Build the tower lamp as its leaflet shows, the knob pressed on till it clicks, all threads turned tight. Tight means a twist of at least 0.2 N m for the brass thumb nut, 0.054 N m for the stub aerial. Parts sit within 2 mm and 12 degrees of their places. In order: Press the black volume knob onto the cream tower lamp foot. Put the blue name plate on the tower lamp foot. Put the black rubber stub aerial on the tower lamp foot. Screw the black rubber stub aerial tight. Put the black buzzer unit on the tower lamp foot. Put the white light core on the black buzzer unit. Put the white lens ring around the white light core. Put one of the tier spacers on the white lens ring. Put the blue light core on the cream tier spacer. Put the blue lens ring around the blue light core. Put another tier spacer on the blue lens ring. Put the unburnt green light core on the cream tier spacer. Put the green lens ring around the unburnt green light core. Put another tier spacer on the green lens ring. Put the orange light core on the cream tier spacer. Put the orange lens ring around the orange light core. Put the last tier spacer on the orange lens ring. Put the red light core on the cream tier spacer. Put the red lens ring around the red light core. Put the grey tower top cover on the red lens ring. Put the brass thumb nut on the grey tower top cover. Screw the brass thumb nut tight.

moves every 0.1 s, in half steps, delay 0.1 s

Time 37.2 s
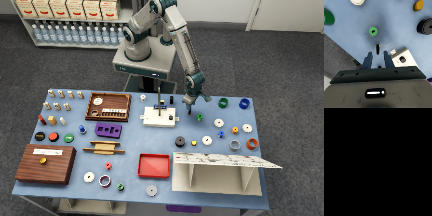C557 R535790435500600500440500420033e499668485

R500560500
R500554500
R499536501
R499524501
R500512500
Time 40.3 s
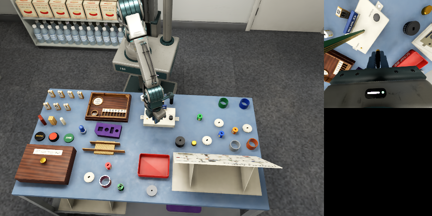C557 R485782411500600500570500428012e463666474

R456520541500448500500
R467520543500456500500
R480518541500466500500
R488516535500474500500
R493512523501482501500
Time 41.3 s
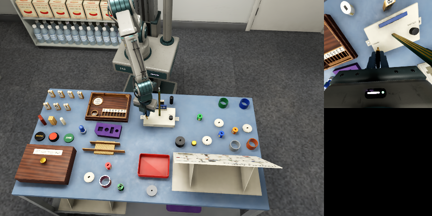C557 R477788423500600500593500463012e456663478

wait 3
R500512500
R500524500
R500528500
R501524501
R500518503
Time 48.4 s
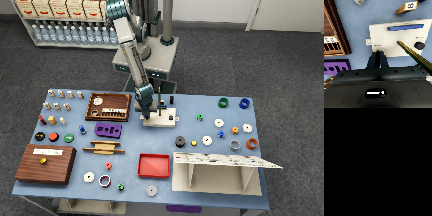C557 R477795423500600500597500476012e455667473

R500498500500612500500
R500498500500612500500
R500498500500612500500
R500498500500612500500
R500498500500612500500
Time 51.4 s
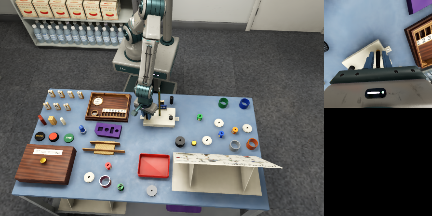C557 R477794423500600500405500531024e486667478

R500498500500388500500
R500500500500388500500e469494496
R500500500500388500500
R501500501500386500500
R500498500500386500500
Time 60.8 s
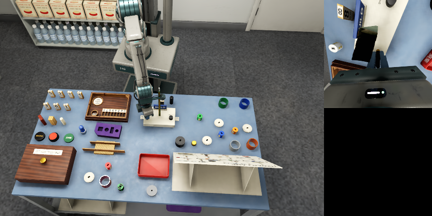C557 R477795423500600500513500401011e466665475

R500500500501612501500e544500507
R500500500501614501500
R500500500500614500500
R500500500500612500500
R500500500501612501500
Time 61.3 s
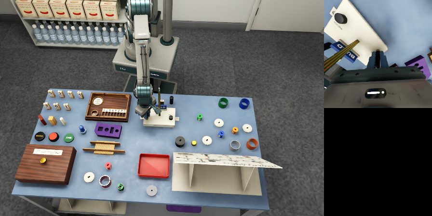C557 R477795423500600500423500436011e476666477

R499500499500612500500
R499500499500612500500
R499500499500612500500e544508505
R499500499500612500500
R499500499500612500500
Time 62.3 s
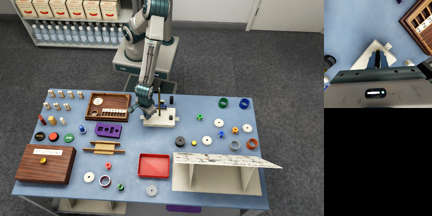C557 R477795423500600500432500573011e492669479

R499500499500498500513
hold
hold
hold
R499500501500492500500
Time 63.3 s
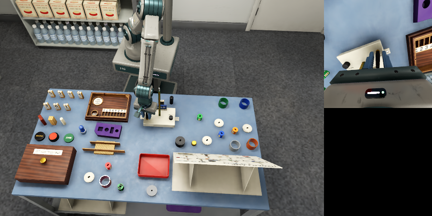C557 R477795423500600500401500512024e484667478

R501500501500388500500
R500500500500390500500
R500500500500390500500
R500500500500388500500
R500498500500388500500
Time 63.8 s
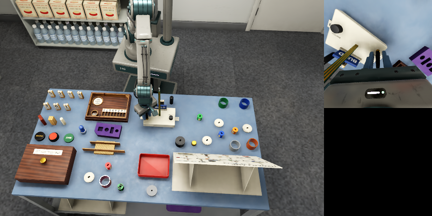C557 R477795423500600500436500423024e474666476

R499498501500390500500
R500500500500390500500e470500495
R500502500500390500500
R500500500500388500500
R500500500500388500500
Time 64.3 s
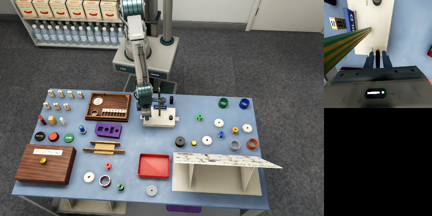C557 R477795423500600500529500404024e465665475

R500500500500390500500
R500500500500390500500
R500500500500390500500e467504495
R500500500500388500500
R501500501500388500500
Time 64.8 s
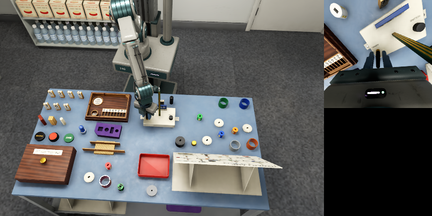C557 R477795423500600500596500472024e456667473

R499500501501390499500
R499500501501396499500e433520488
R501500499500432500500
R499500499e473510494
hold
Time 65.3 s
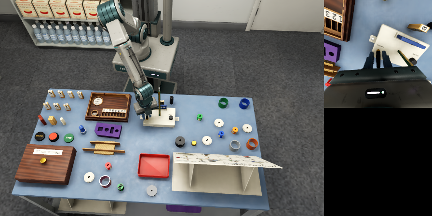C557 R477795423500600500592500540024e445670472

R500500500500502500476
hold
R500502500500500500500e491504498
hold
hold
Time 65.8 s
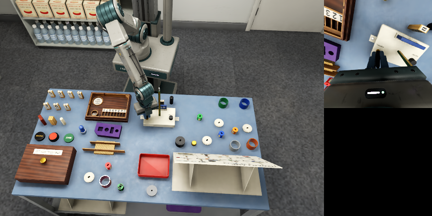C557 R477795423500600500592500540011e444670471

hold
R500502500500508500500
R500502500500546500500e506498500
R500502500500586500500
R500502500500608500500
R500502500500614500500
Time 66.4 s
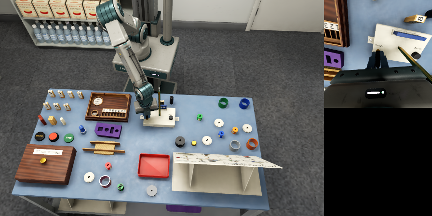C557 R477795423500600500600500501011e447669472

R500502500500614500500
R500502500500614500500
R500502500500614500500
R500502500500612500500
R500502500500612500500
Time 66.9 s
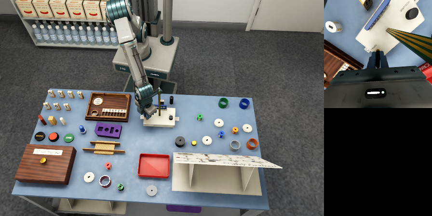C557 R477795423500600500554500416011e457667473

R500500500500612500500
R500500500500614500500
R500500500500614500500e546498506
R500500500500612500500
R500500500501612501500
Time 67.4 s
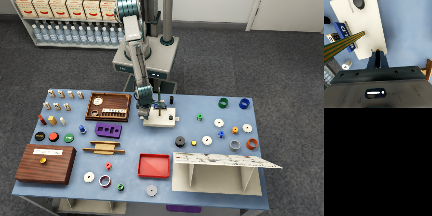C557 R477795423500600500458500409011e467665475

R500500500500612500500
R500500500500612500500
R500500500501612501500
R499500499501614501500
R499500499500614500500
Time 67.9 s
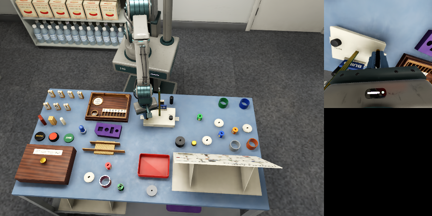C557 R477795423500600500401500485012e476666476

R499500499499606501500
R499500501500568500500
R500500503500528500500
R500500500500506500500
hold
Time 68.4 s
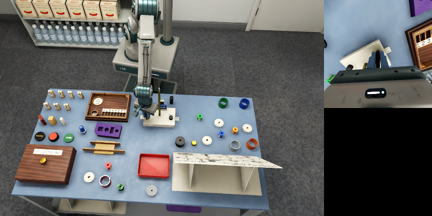C557 R477795423500600500410500544012e481666477

hold
R500500500500502500512
hold
R499500501500500500500
hold
R500494500
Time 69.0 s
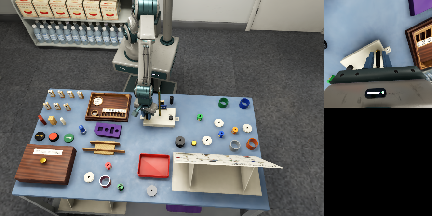C557 R477795423500600500411500545024e481666477

R500482500
R500462500
R500440500
R501430499500498500540
R503436494499496501540
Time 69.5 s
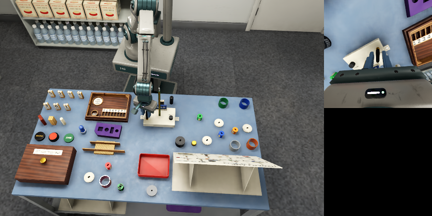C557 R477786423500600500411500545024e479662484

R505458486496490502540
R509484475493480502513
R514504464490470505500
R517514451488460505500
R522518442483452504500
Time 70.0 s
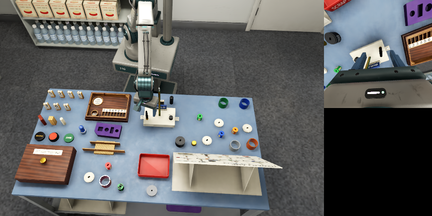C557 R479779417498600494404500529070e479661485

R525522436479448503500
R527522433476444500500
R532522434477442498500
R535520440477442496500
R542520449477442493500
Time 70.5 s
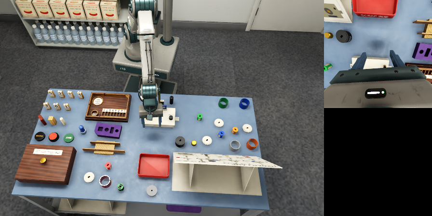C557 R486785401504597476402500481070e475666476

R550516459478442491500
R556516467481442488500
R564516477482442487500
R570514485482442484500
R573512493483444483500
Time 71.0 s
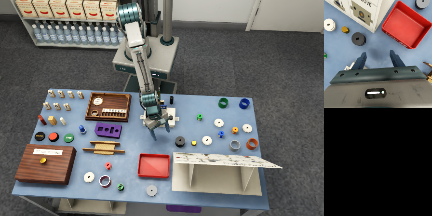C557 R500789392527591468424500435070e459673465

R572512497486446482500
R566510498489452482500
R559508499493458483500
R548506500494466486500
R538504499497472489500e474542475
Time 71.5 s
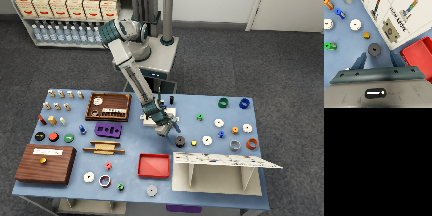C557 R517792390552582476458500409070e443687455

R527502500497480492500
R517502499498486493500
R510502501
hold
hold
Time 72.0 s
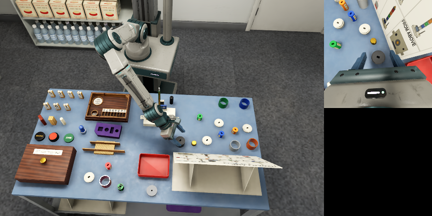C557 R522793390559579482471500404070e441692452

hold
hold
hold
R499510501
R499520501
R500532500
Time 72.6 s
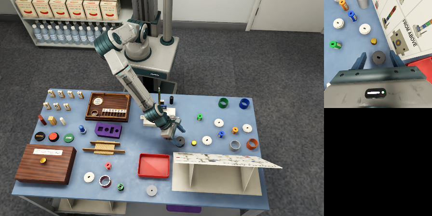C557 R522795390559579482471500404070e441693451

R501536499
R500532500
R499520501
R499510501
hold
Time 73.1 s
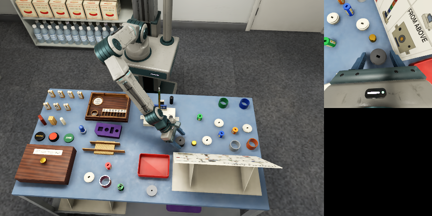C557 R522801390559579482471500404070e440698449

R500502500
R500500500500498500460
R500500500500498500460
R499500499500500500460
R500500500500500500490
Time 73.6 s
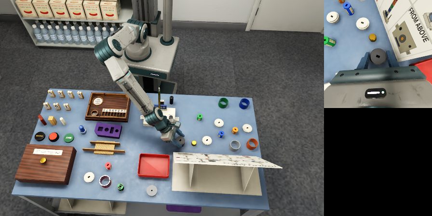C557 R522801390559579482471500404049e440698449

R500500500500500500490
R500500500500500500490
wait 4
R500488500
R499472501
R496444504500504500500
R493422510500510500500
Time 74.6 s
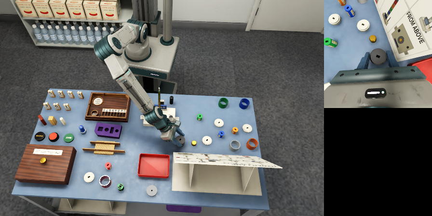C557 R521796391559579482470500405049e440694451

R488406516500518500500
R483400522500524500500
R479398527500528500500
R478396528500530500500
R478398528501530501500
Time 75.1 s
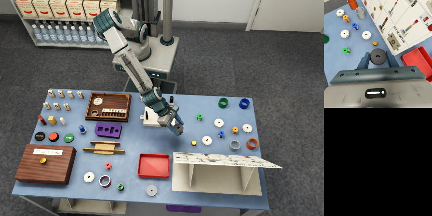C557 R517770396554579469450500413049e443671470

R479398527501528501500
R479398527500528500500
R476398530500530500500
R471404536500532500500
R467408543500532500500
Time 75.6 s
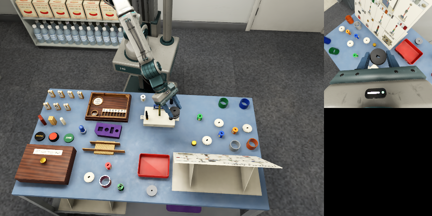C557 R511744404543579456429500430049e453653498

R459418552500534500500
R452428559500534500500
R451446564500532500500
R453462562500528500500
R459478555501522501500
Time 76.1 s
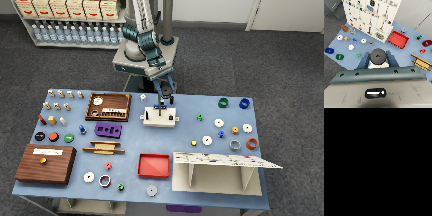C557 R500728419530578445412500452049e469648531

R466488544501518501500e529508566
R475496528500512500500e515506543
R484500518500506500500
R492500509
hold
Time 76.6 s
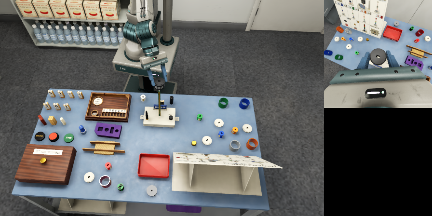C557 R494726427524579443408500461049e474649542

R499500501500502500500
hold
R500500500500500500500
hold
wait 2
Re516502503
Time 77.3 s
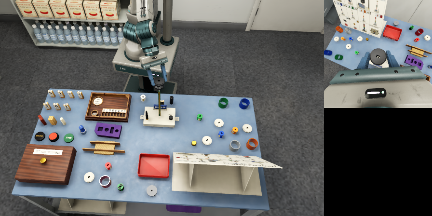C557 R494726427524579443408500461049e474649543

Re526504504
Re530506503
Re530506503
R497502500e526506501
R500512500e511502497
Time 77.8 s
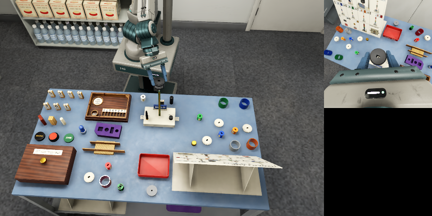C557 R494726427524579443408500461049e481650543

R500522500
R500524500
R500524500
R500526500
R500528500
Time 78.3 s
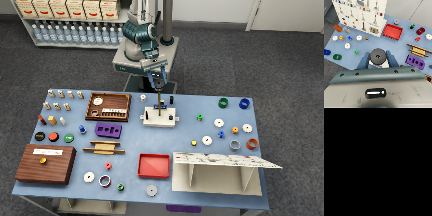C557 R494732427524579443408500461049e479650540

R500534500
R500542500
R500554500
R499564501
R499570501
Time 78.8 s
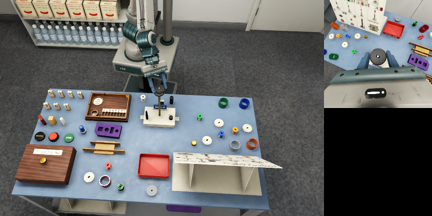C557 R495743426524579443408500461049e471648532

R500572500
R501566499
R500550500e441506437
R499530501500500500500e432510450
R497522503e418514451
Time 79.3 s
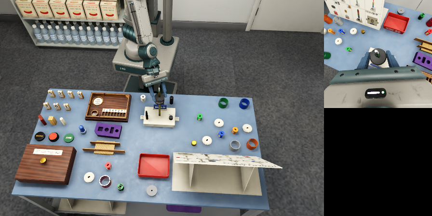C557 R495759426523579443408500462049e456649515

R497522500
R500524500
R500524500
R500524500e464518462
R500534500e454530446
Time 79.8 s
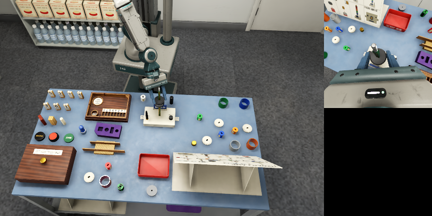C557 R494764426524579443408500462049e441654503

R500564500e427558402
R499588499e415588373
R500596500e428600374
R500584500
R501568501
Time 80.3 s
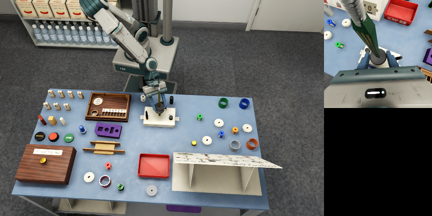C557 R494783426524579444408500462049e424674476

R501552501
R500534500
R500520500
R500510500
hold
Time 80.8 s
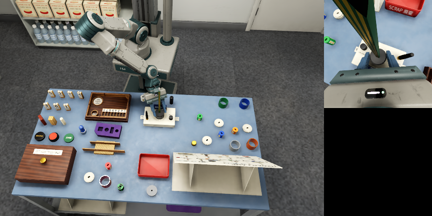C557 R495794426523579443408500462049e421683468

hold
R500502500500500500510
R500502500500500500506
hold
hold
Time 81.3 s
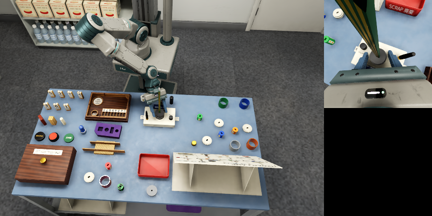C557 R494794426524579443408500462055e421684467

R500494500
R500482500e499484516
R499460501e505460537
R499434501e519426568
R499410499e541400601
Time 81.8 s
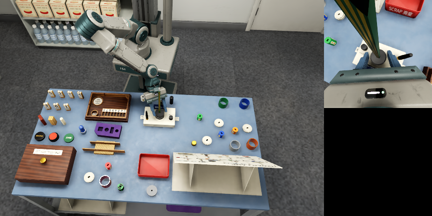C557 R494789426524579443408500462055e423675475

R499396499e564388630
R500398500e580398639
R501422501e573428611
R501448499e566454583
R499460499e572464572
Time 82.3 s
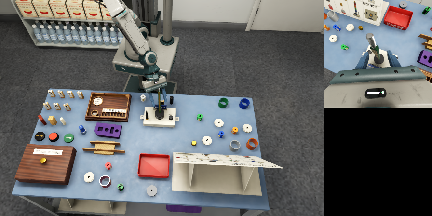C557 R495766427524579443408500462055e441653504

R500462500e595468577
R501458499e616474580
R496440507e628482606
R490416523500500500493
R482424538500500500500
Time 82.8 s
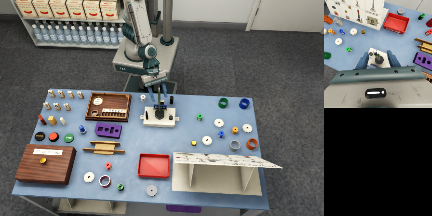C557 R494753427524579443408500461055e470648529

R482450538500496500500
R487488526500488500500
R494518516500482500500
R495546512501472501500
R493558510501466501500
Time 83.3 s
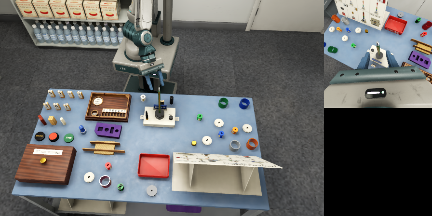C557 R491747435529579445412500453048e473649537

R489564515500462500500
R486564519501460499500
R482562524500458500500
R478558528500460500500
R475558531500460500500
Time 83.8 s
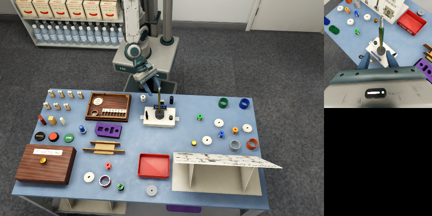C557 R488763439546579459433500426048e458648518

R474556535500460500500
R471554536500460500500
R470554537500460500500e430526440
R470554537500460500500
R468554536500460500500
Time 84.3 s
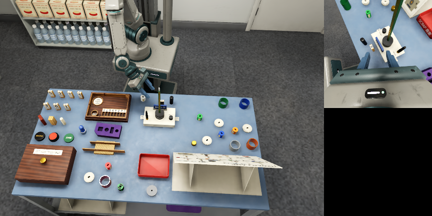C557 R481777448558579477463500407048e441654502

R470554537501460501500
R470552537501462501500
R474546533500466500500
R478538528500472500500
R483528519501480501500
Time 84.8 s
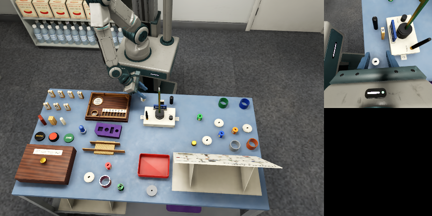C557 R473790457562578497496500400048e428663490

R489518512501486501500
R495508506
hold
hold
hold
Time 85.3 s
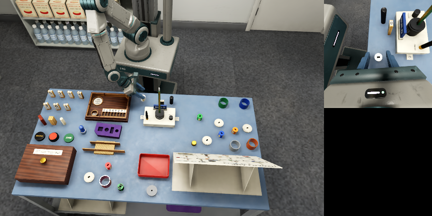C557 R471793460561579503504500400048e427665488

hold
R500512500
R501526501
R501538501
R501542501
R500536500e458538478
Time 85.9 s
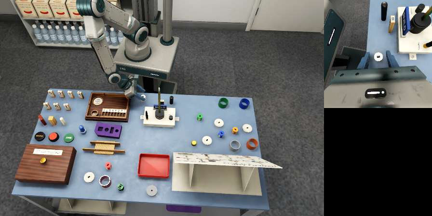C557 R471800460562579503504501400048e421670482

R499526499e462530488
R499514499e473518497
R500506500e484510499
hold
R500500500
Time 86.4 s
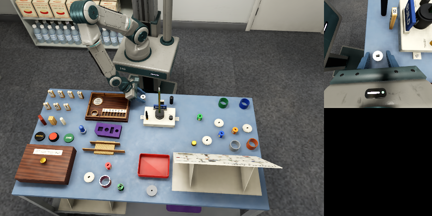C557 R471804460562579503504501400048e415675481

hold
R500500500500498500460
R500500500499498499460
R500500500500500500464
hold
hold
